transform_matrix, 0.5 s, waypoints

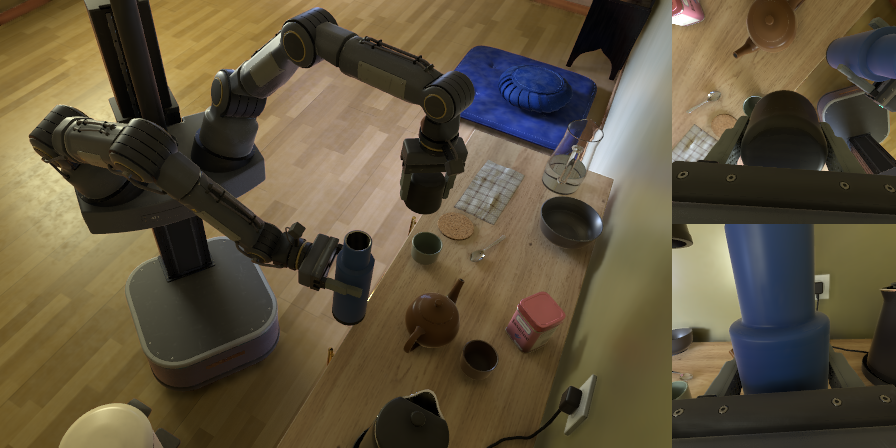R 612 251 182, 75 66 -1, 66 -75 0, 72. L 574 400 327, 0 0 -100, -37 -93 0, 72. Camera 1129 -126 1062, -57 34 -75, 46 89 5
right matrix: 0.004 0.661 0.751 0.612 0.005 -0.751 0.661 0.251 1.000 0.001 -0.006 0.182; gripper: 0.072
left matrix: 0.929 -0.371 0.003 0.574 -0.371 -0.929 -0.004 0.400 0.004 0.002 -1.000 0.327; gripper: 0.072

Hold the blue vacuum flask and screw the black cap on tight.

right matrix: 0.000 0.704 0.710 0.545 0.001 -0.710 0.704 0.295 1.000 0.000 -0.001 0.184; gripper: 0.062
left matrix: 0.984 -0.176 -0.002 0.536 -0.176 -0.984 0.001 0.306 -0.002 -0.001 -1.000 0.352; gripper: 0.062
